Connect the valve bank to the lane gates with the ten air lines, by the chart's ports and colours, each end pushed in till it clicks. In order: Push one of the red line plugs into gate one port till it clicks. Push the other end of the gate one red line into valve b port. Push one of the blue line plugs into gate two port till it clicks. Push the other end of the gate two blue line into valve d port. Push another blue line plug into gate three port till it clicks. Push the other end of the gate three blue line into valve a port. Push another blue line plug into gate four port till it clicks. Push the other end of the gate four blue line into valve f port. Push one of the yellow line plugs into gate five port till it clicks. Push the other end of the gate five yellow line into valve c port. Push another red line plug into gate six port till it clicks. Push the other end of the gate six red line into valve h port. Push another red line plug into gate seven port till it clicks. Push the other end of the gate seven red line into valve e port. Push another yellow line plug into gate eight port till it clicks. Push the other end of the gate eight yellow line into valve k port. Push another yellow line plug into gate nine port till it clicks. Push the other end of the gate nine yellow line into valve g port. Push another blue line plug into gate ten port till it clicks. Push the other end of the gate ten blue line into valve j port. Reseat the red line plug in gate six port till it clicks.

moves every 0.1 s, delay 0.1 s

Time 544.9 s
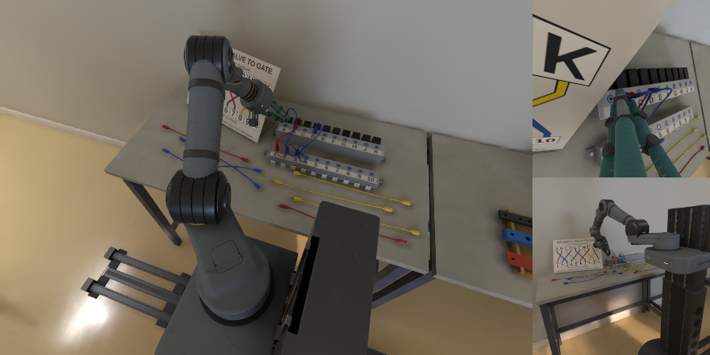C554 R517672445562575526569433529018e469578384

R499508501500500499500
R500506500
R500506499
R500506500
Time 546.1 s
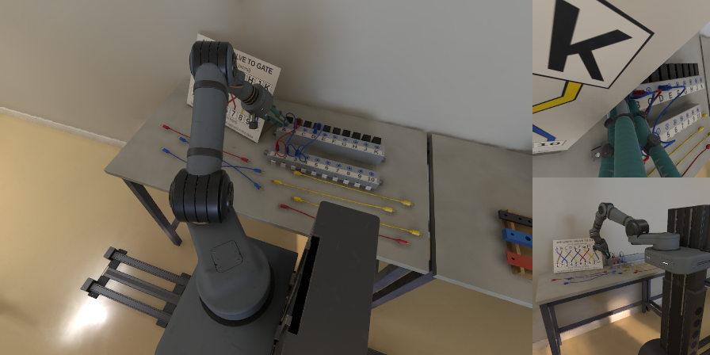C555 R517677445554581521575442533022e475578385

R500498501494499516500
R500498502494499516500
R501498501494500517500
R501499501494500517500
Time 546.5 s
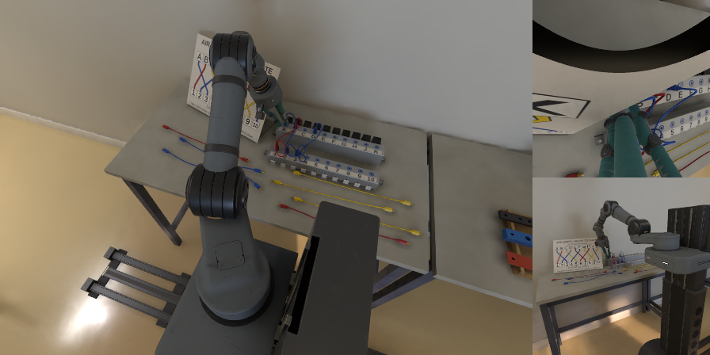C555 R517676445534593513585463537022e487577386

R503500502494499516500
R505500503494499516500
R506501503494500517500
R506501503494500516500
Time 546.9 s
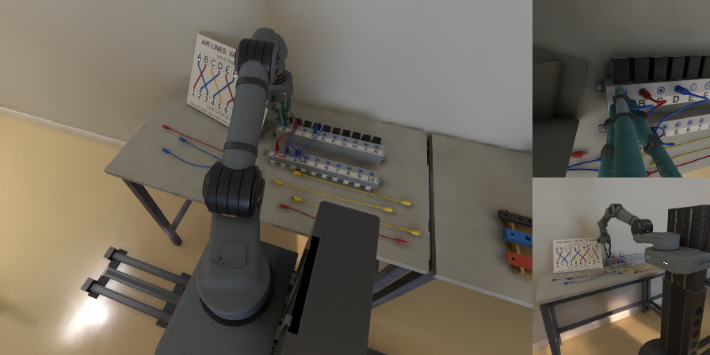C554 R519675446512599504591487539022e501585389

R503501502497499510500
hold
hold
R499499500500500500478
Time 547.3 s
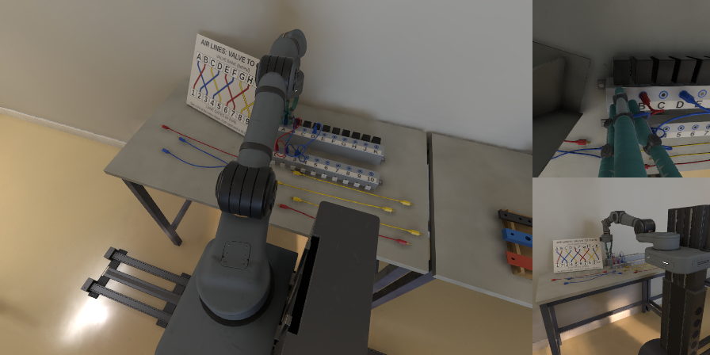C554 R520676447500600500591500540022e506592391

hold
hold
hold
hold
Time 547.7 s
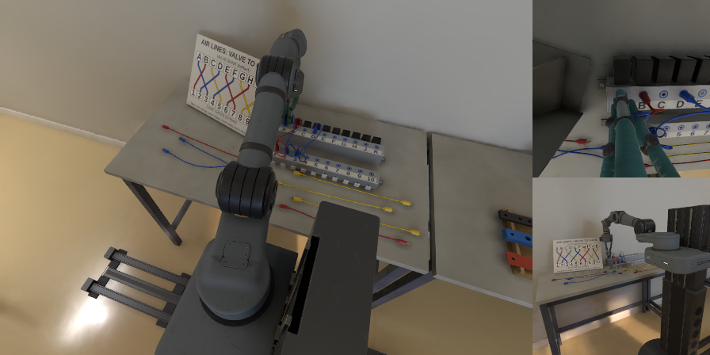C554 R520676447500600500591500540013e506592391

hold
hold
hold
R499500501
R499503501
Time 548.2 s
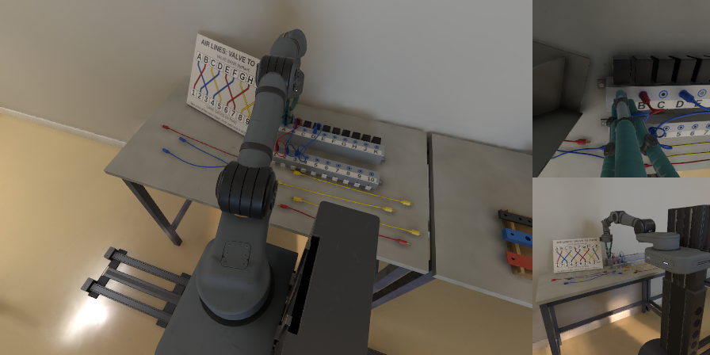C554 R521676447500600500592500540012e506592391

R499507501
R499510501
R498513501
R498514501
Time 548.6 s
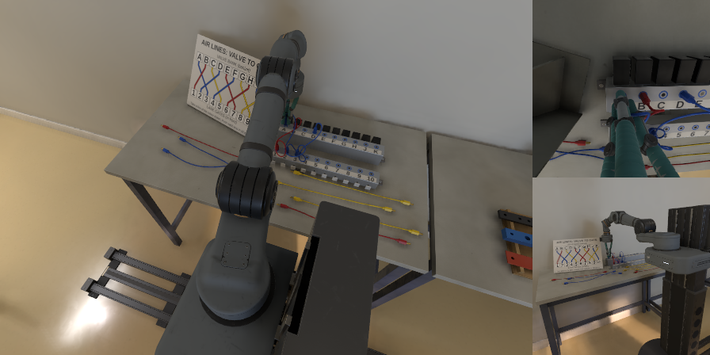C554 R521676447501600500592499540012e506593392

R498514501
R498511501
hold
R498506501
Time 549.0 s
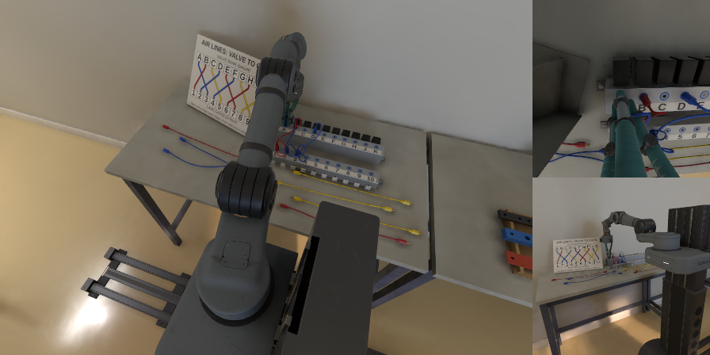C554 R521678448501600501592499540012e506593392

R498502501
R498500501
R498499501
hold
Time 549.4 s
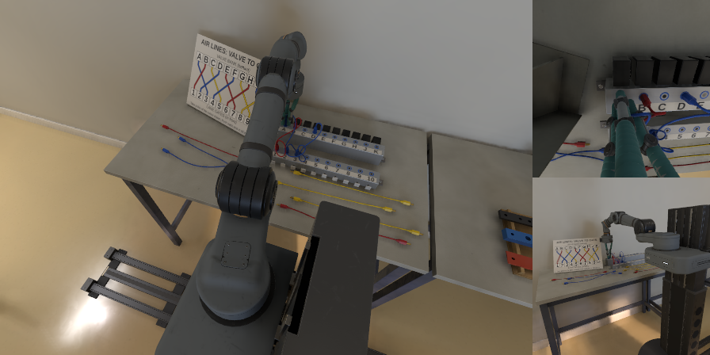C554 R521677447501600500592500540012e506593391

hold
R498499500500500501515
hold
hold
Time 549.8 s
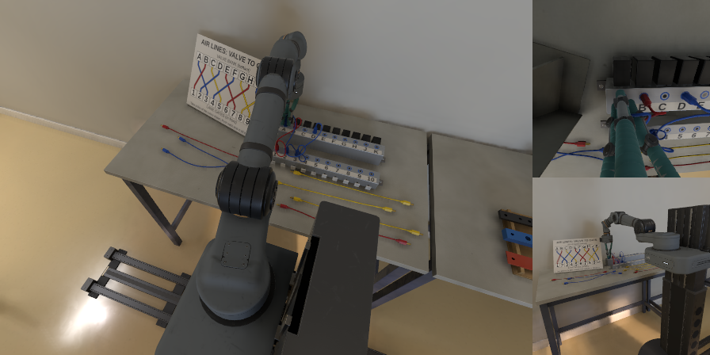C555 R520677447500600500591500540020e506593391

R500500500
hold
hold
R500491499500500500503
